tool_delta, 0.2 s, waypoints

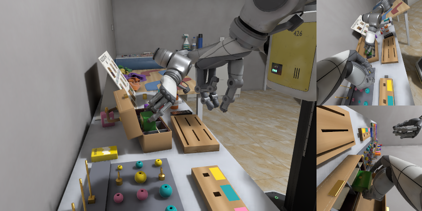R -38 258 688, -73 65 -20, 21 -6 -97, 34, tips 13 16 134, 17 84 135, 7 48 68, -11 47 60. L 127 151 465, 0 100 0, 62 0 -78, 12, tips 16 -37 134, 26 -64 135, 7 -65 136, -11 -43 71. Base. Camera 354, -1 31 95, 100 3 0

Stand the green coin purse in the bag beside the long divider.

R513499510500500500486t498514498i500486498m500500501r500500500 L500500500500500501499t500500500i500501500r500499499 B500500500
